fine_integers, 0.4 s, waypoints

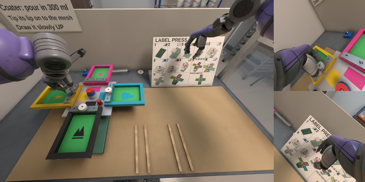R 618 -304 229, 0 0 -100, 97 25 0, 39, tips 15 20 124, 24 73 125, 6 74 125, -10 40 66. L 459 288 155, 0 0 -100, -37 -93 0, 26, tips 15 -26 125, 23 -66 126, 6 -66 126, -10 -40 66. Base. Head -2 50. Camera 177 -4 464, 65 -3 -76, -4 -100 0
61780,-30402,22860,-19190,-24855,-12,3893,1492,1984,12407,2364,7344,12494,589,7410,12531,-974,4033,6580,45925,28836,15465,30844,-5926,-26,2557,1525,-2565,12460,2346,-6608,12565,605,-6636,12551,-1013,-4005,6633,0,0,0,-436,8679

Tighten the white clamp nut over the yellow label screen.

61773,-30387,22872,-19192,-24855,-12,3934,1506,1928,12408,2362,7349,12492,587,7416,12528,-972,4033,6589,45882,28964,15447,26431,-16874,-51,656,1775,-5311,11455,2189,-5341,12163,604,-5509,12029,-1013,-4005,6333,-2,-11,-2,-446,8678
